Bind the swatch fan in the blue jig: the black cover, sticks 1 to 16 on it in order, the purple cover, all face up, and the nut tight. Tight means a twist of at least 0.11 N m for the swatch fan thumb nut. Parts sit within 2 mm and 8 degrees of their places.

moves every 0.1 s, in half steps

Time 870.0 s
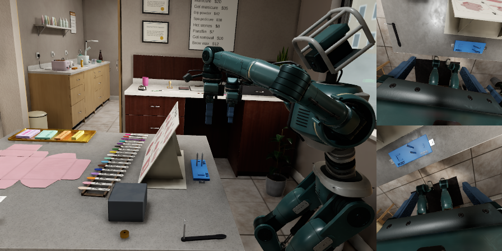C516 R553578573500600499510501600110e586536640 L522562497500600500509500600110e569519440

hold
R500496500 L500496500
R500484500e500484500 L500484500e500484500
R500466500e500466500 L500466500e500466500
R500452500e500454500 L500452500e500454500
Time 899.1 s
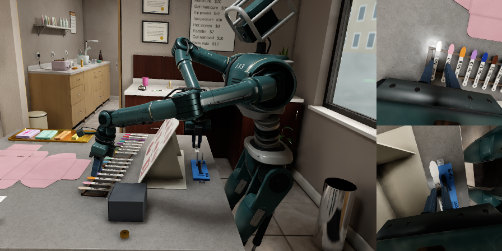C516 R515609556499598519600500503012e494503596 L423617491473596502505500600028e503541461

R485506489
R485508489498500500500
R492508492
R496508496
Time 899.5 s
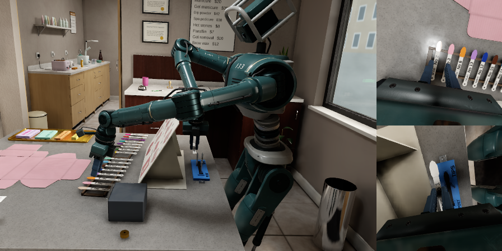C516 R512610554499598518600500503012e494505595 L423617491473596502505500600028e503541461

R498508498
R500508500
R500506500
R500508500
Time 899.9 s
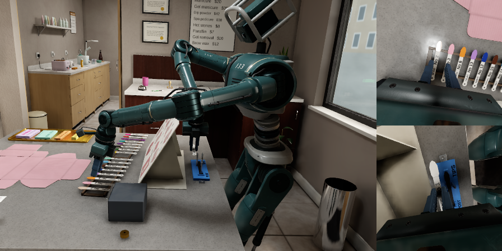C516 R512612554499598518600500503012e494506595 L423617491473596502505500600028e503541461

R500510500
R500510500
R500508500
hold
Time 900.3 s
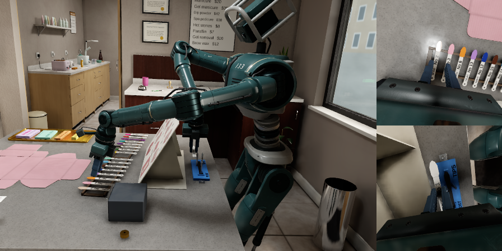C516 R512614554499598518600500503012e493508594 L423617491473596502505500600028e503541461

R500502500
hold
hold
R502494500
R508488500e506488494
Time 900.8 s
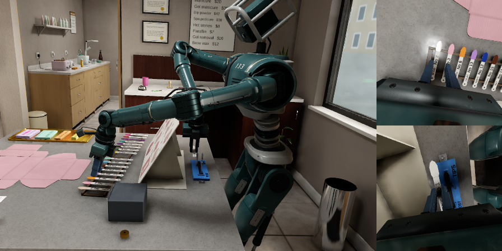C516 R513613554499598518600500503012e493507594 L423617491473596502505500600028e503541461

R516482495
R525482490
R535486484
R537494478
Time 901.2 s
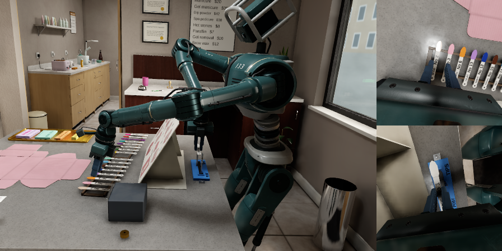C516 R518610551499598518600500503012e495505591 L423617491473596502505500600028e503541461

R531498482
R521498489
R510500495
hold
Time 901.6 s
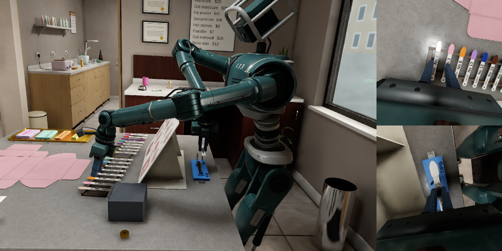C516 R522610549499598518600500503012e496505587 L423617491473596502505500600028e503541461

hold
hold
R494504492500498500500
R489510487e494522500
R491514487500498500500e490530505
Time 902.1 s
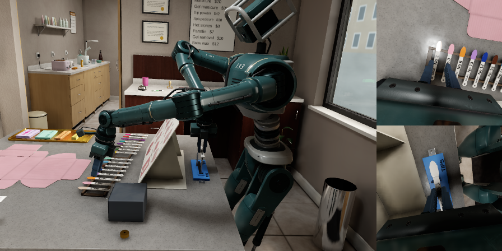C516 R521611547499598518600500504012e495507587 L423617491473596502505500600028e503542461

R493514490498498500500e490528507
R496512494
R498508498
R500508500
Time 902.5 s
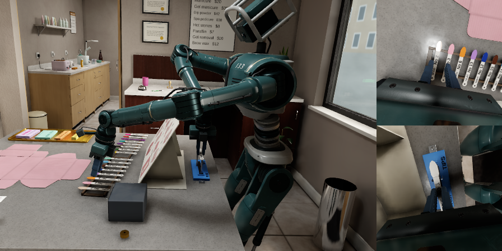C516 R520613546499598518600500505012e494511587 L423617491473596502505500600028e503541461

R502508500
R502508500e496514502
R500508500e496520504
R498508500e494522508
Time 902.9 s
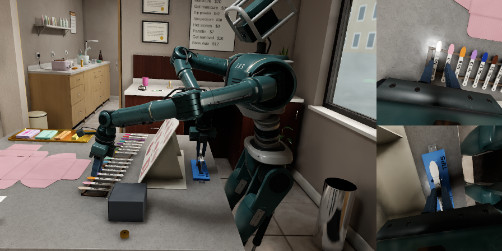C516 R520615546499598518600500505012e493514588 L423617491473596502505500600028e503541461

R500508500e494522508
R500506500e496514506
Le500494500
hold
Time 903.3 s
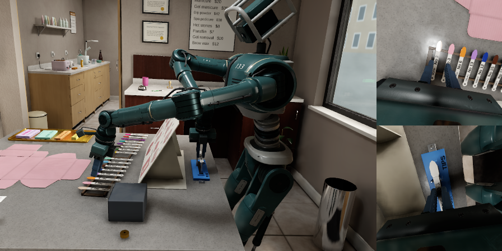C516 R520616546499598518600500505012e493517589 L423617491473596502505500600028e503541461

hold
R500506500 L500508500
R500514500 L500518498
R500526500 L502536494498502500500
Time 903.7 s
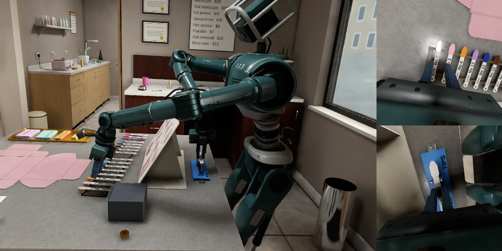C516 R520618546499598518600500505012e493518589 L423619490473596502505500600028e503542461

R500538500e496544500 L504550492
R500544500e494558506 L504554494
R500542500e496550504 L502550494
R500532500 L500538498
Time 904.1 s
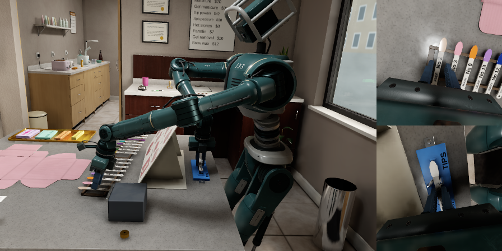C516 R520627546499598518600500505012e492527589 L423630489473596501506501600028e503547464

R502520500e498530508 L500526498
R500508500e498518508 L500510500
R500504500500500500516 L500504500500500500472
hold
